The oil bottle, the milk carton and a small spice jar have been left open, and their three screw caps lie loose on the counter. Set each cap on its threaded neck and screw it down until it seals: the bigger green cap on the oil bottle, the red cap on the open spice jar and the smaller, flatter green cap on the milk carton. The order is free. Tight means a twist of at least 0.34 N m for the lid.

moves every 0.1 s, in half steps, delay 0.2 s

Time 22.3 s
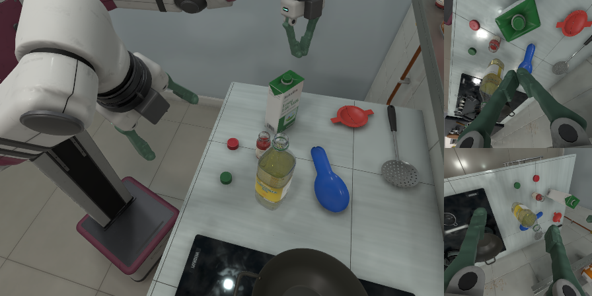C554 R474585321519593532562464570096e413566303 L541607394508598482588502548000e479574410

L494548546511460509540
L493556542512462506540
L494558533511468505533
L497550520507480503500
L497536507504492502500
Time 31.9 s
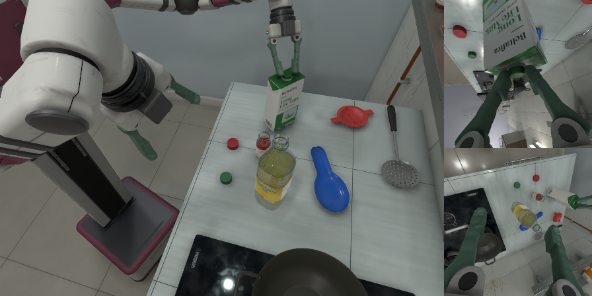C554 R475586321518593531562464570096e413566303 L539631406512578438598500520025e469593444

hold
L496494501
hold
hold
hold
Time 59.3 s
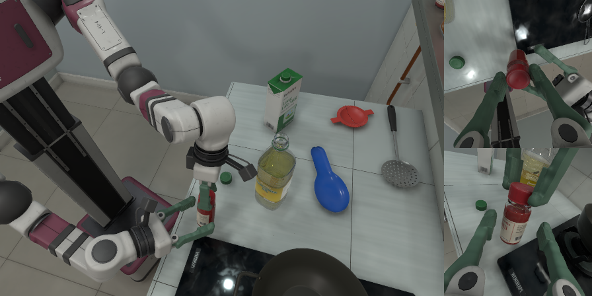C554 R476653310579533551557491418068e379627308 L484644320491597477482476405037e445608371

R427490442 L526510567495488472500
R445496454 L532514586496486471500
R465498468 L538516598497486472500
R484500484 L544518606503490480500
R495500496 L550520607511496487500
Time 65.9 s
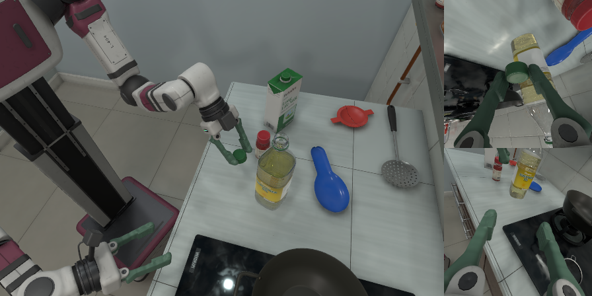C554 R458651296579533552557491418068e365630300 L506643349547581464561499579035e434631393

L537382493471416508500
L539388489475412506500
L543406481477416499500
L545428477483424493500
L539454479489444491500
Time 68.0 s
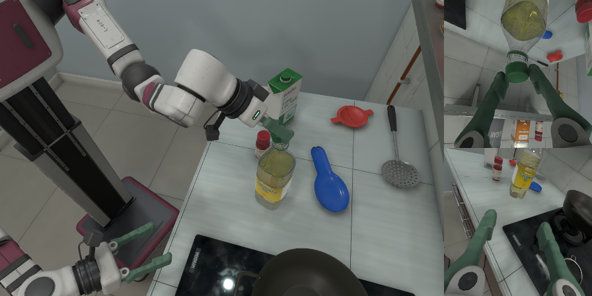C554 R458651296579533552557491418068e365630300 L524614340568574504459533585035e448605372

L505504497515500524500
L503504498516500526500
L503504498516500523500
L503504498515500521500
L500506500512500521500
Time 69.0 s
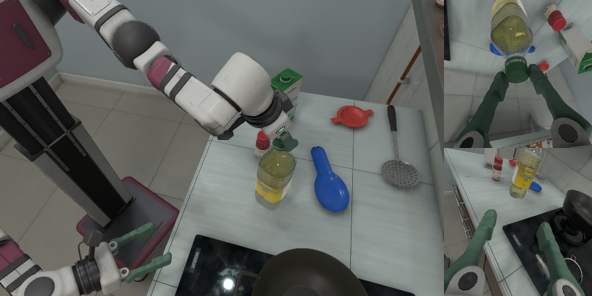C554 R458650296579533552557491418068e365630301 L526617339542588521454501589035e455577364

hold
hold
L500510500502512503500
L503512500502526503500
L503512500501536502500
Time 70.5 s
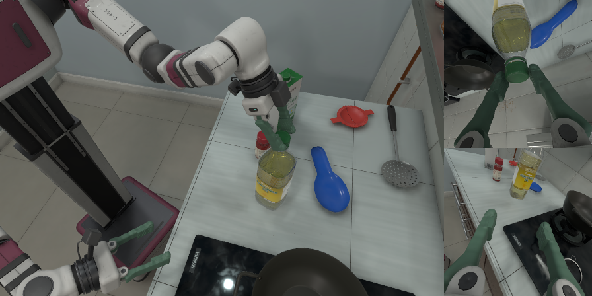C554 R458650296579533552557491418068e365630300 L526618337538588472557501582035e461600382

L498512497500578500500
L498510497500576500500
L496508498500568500500
L496508498500556500500
L496508498500546500500
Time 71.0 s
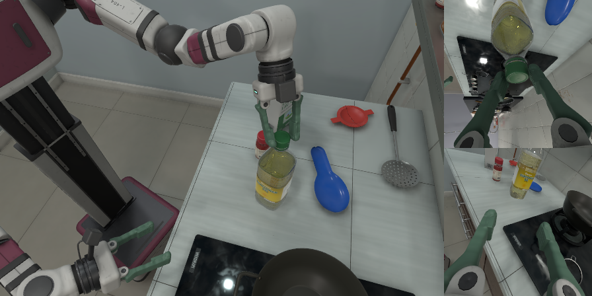C554 R458650296579533552557491418068e365630300 L525618337511588454597500523035e469592389

L496506498500534500500
L499506498500526500517
L500502500
L498500501500504500500
L500498500
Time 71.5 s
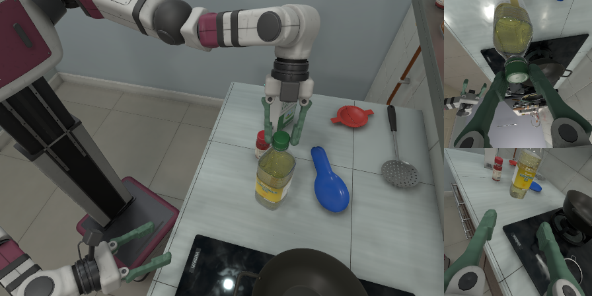C554 R458650296579533552557491418068e365630301 L524618336492588454598500482035e471575384

L500498500
hold
hold
hold
hold
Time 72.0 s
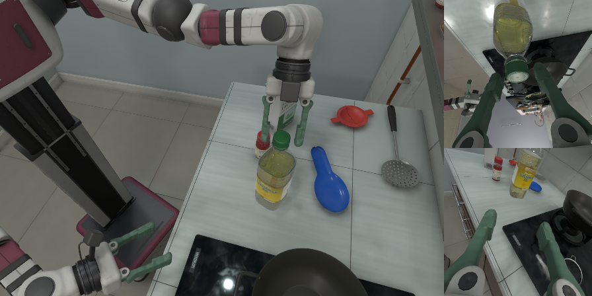C554 R458651296579533552557491418068e365630300 L524618336491588454598500481052e471575385

hold
hold
L500500503
hold
hold
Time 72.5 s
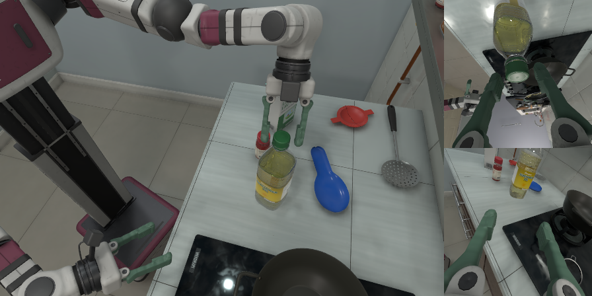C554 R459651296579533552557491418068e365630301 L524618336491588454598500481052e471575385

hold
L502500499498486501500
L502500499498470501500
L501500502496458501500
L501498502494448499500
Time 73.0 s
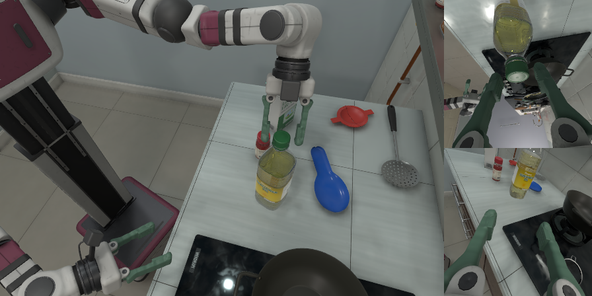C554 R458651296579533552557491418068e365630300 L524618337493588453599500486052e471579386

L501498502493430497500
L503498500492414496500
L503498500492404496500
L503498500491400494500
L504500502494400492500
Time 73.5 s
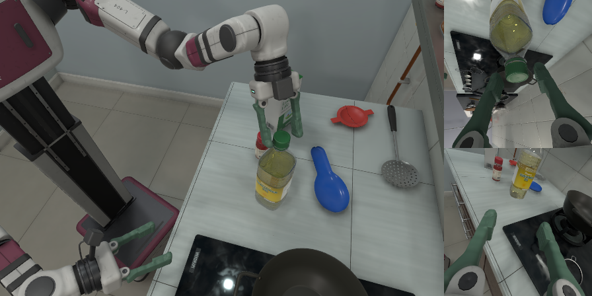C554 R459651296579533552557491418068e365630300 L525617337523585453590499543052e466600391

L504500502496400491500
L502500503497400490500
L501500504499404488500
L500500503503416490500
L500500503504430492500
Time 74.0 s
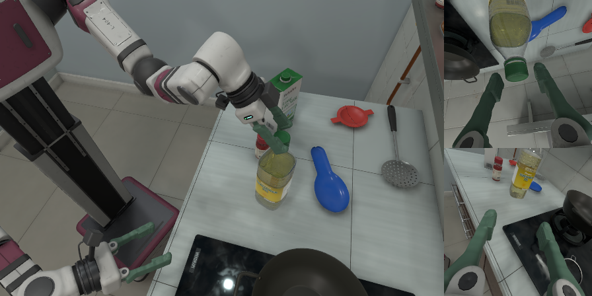C554 R458651296579533552557491418068e365630300 L526617338561579494509501600052e451603373

L500500503503444493500
L498500501501458494500
L498498501500468497500
L498500504500476497460
L498500504500486497460
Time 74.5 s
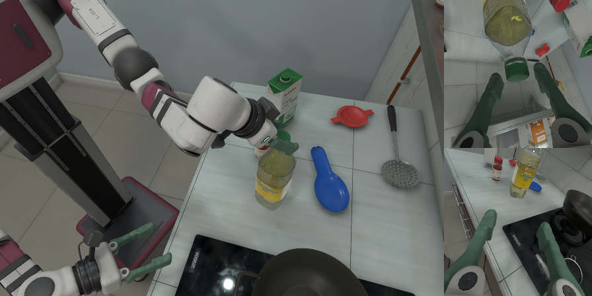C554 R458651296579533552557491418068e365630301 L526617338560575529457500590052e451589364

L498502501500496500460
hold
L501500502
L501500502500500500460
L500500500500500500460
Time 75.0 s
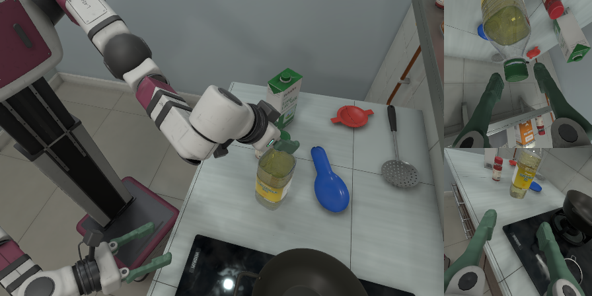C554 R458651296579533552557491418068e365630301 L525617339557574536447500585050e451580361

L498500501500500500464
hold
hold
L500500500
hold
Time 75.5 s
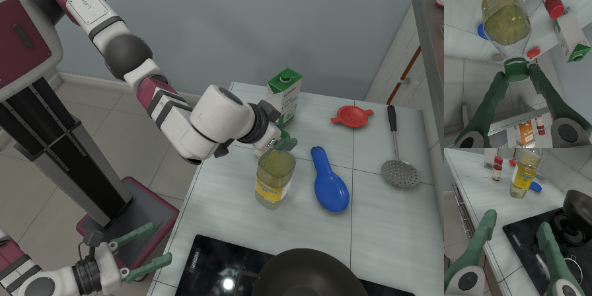C554 R458651296579533552557491418068e365630300 L525617339557574536447500585036e451581361

hold
hold
L501506502500510500500
L503512500500518500500
L503512500498524501500
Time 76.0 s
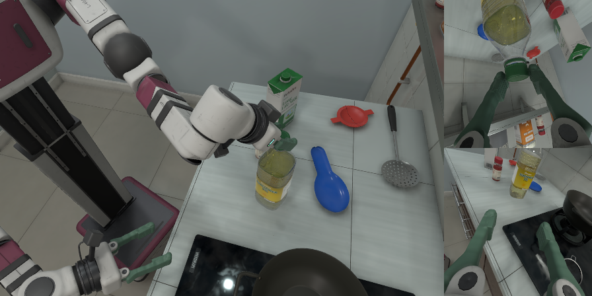C554 R458651296579533552557491418068e365630300 L526617339557574535448500585035e451583362

L503512500498528501500
L504514499498536501500
L504514499500542503500
L503514498498550501500
L503514498498558501500
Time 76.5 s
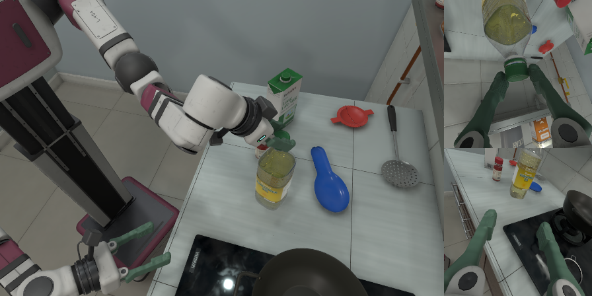C554 R458650296579533552557491418068e365630300 L526617339564574521469500595035e450596367

L503514498500568503500
L502514496500576503500
L502514496498578501500
L500514497500576503500
L500516497500570503500
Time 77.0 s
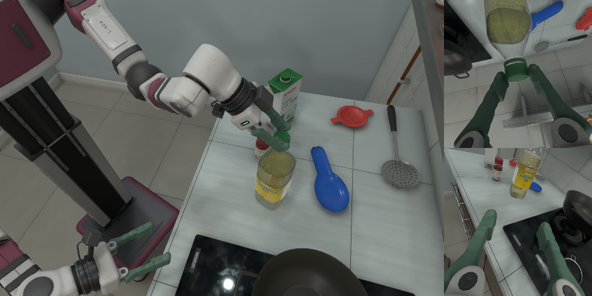C554 R458650296579533552557491418068e365630300 L526618338565574483526499596035e450610378

L500516497500568503500
L499516496500568503500
L498516497500566503500
L498516497501568504500
L498516497501570504500
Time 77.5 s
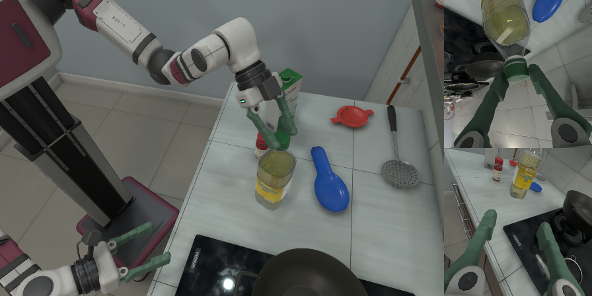C554 R458650296579533552557491418068e365630300 L525618337541574446580499559035e460611394

L496514498500566503500
L497514500501558504500
L497514500502546503500
L497514500501534502500
L497514500501520504500
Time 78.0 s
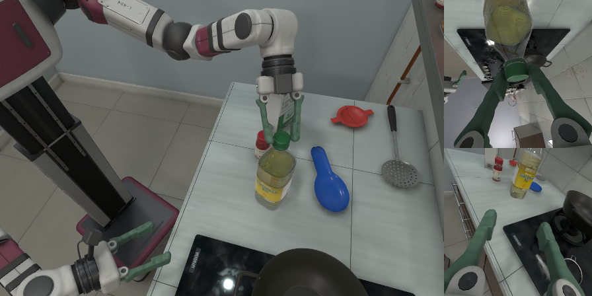C554 R458650296579533552557491418068e365630301 L524618337502574433600499502035e471597400

hold
hold
hold
R519486513503500498522 L494490495502498503500
R540468528505498494500 L483468487503492505500
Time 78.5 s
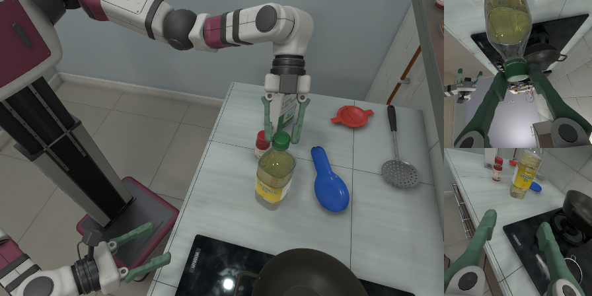C554 R458650296579533552557491418068e365630301 L524618337492574433599499486035e473589397

R557450543509498491500 L471450477500488503500
R563436553512500489500 L457444474499486498500
R565426559513500488500 L442454477499482498500
R567424560513500488500 L439470480497478500500
R566428558515500490500 L436484479497476500500
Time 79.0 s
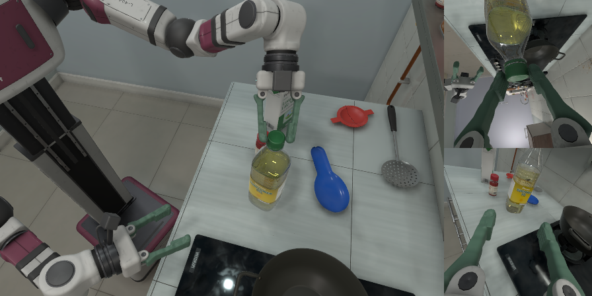C554 R471641304580525554557493418074e374629304 L519611332496575434600501495035e471595397

R564434555514502492500 L440488481500474500500
R550446543513502493500 L449488487500476500500
R535462532509500496500 L460486492499482498500
R527480525 L475488496499490498500
R529494526
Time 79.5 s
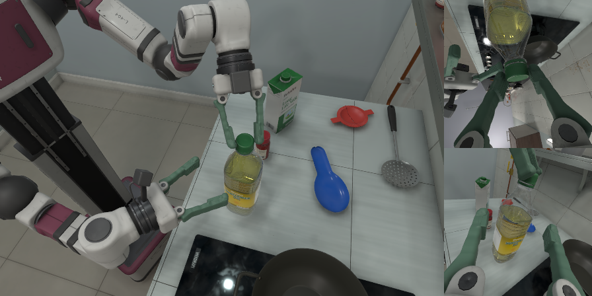C554 R490622320582510557557500418090e390621312 L503607327514575435598500521035e459610390

R539500531
R547502535500502500460
R539502531500502500460
R526500523499502498460
R511498512
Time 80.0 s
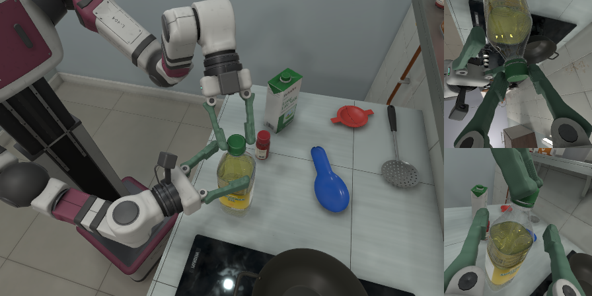C554 R500620327582508557557501418090e398615315 L501607327516575435597500523035e458610390

R498496501500500500461
hold
hold
hold
R498500501
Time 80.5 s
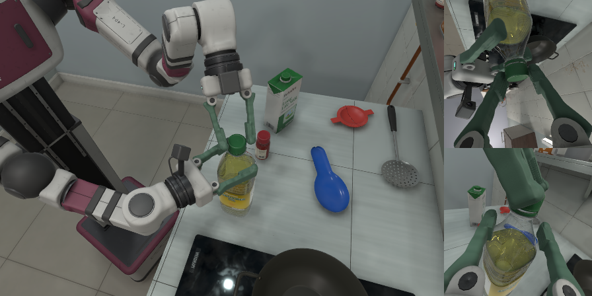C554 R504620330582508557557500418064e401611316 L501607327516574435597500523035e458610390

hold
hold
hold
L492490503500524503500
R496502498498500501500 L492488503498544501500
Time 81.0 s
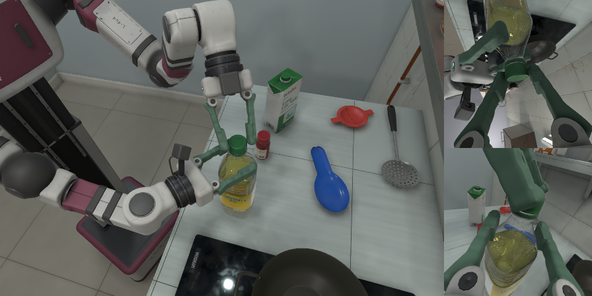C554 R504620330582508556556500417058e401611316 L501607327516574435597500524035e458610390

L495488503498546501500
R498504501500500500494 L495488503500538500500
L492486503500524500500
hold
hold
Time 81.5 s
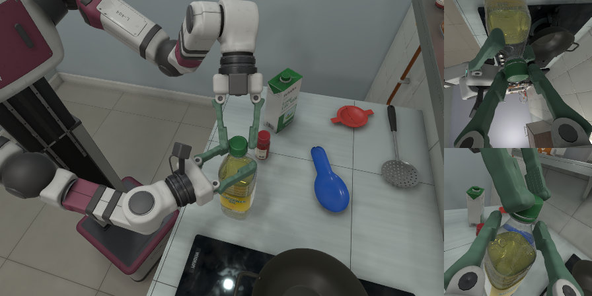C554 R504620330583508555555500417053e401612316 L501608327497574433600500495035e464605394

L492484503
hold
hold
L493486505498518501500
R493506500 L493484505498532501500
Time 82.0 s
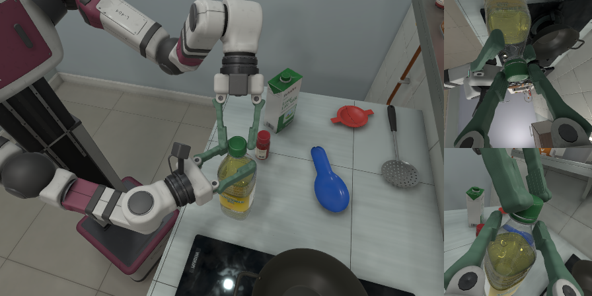C554 R504620330583508555555500417052e401612317 L501608326495574433600500492035e465604394

L493484505500538500500
L493484505499540498500
L496482505499534498500
R493506497498498501500 L496482505499524498500
L496484505499514498500
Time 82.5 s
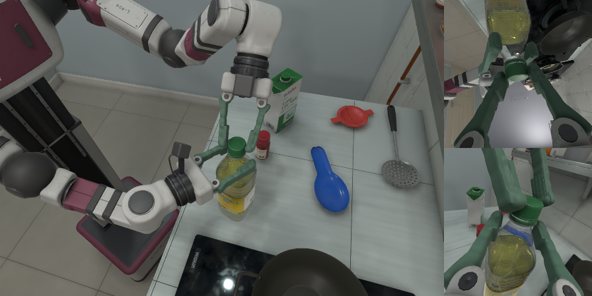C554 R504619330583508556556500417050e401612317 L500608326478574437595501468035e468598394

hold
L499484506
hold
hold
L498490504502500499517
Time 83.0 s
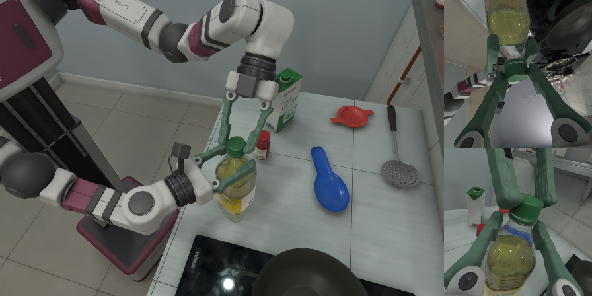C554 R504619330582508556556500417049e401611316 L500608326471574439590500457035e469594392

hold
hold
R496500501
hold
hold
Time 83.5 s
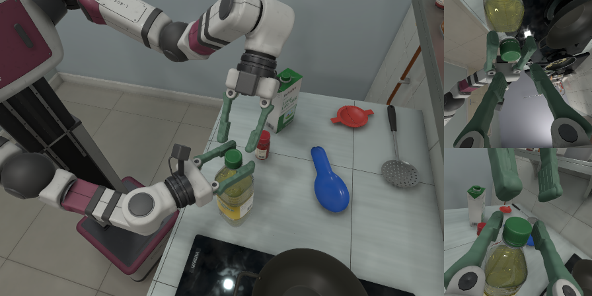C554 R503620330582508556556500417048e401611316 L500606327472574439590499457044e470593392

hold
hold
hold
R501500504500500500540 L500498503503490500506
R501502509498500501540 L503500505506476501500
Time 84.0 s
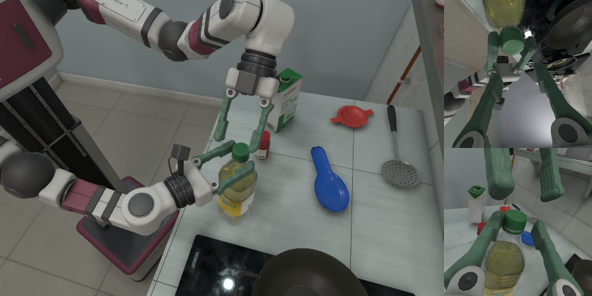C554 R503620330582509556556500417048e401611316 L500607327471574440590500457052e470593392

R503506510498502504540 L507504507507460500500
R503512508496504505540 L509506509510448500500
R502522506494506509540 L510512510512444499500
R501528504492506513540 L509518509510446497500
R500530500492506513540 L506522505509456499500
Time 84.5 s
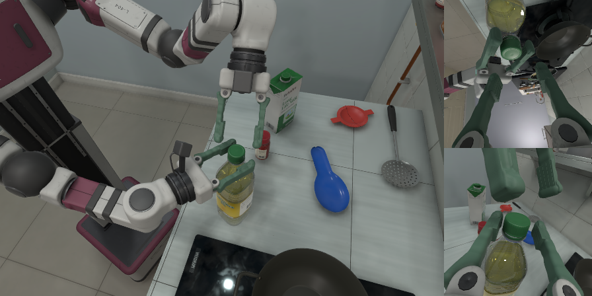C554 R504622332583511555555500417053e401612317 L501607328489578438599502485058e467600393

R499530498492506513500 L503522505506470498500
R499518498 L502514503503486498500
R500506500497502502500 L501506502502496499500
hold
hold
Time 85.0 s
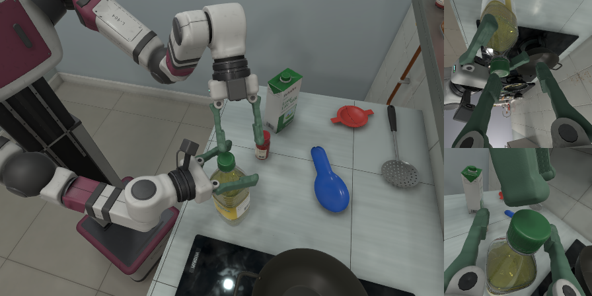C554 R504629332584523550551500414091e400614318 L503612330511582443598500520058e460608390

R500498500
hold
hold
hold
hold
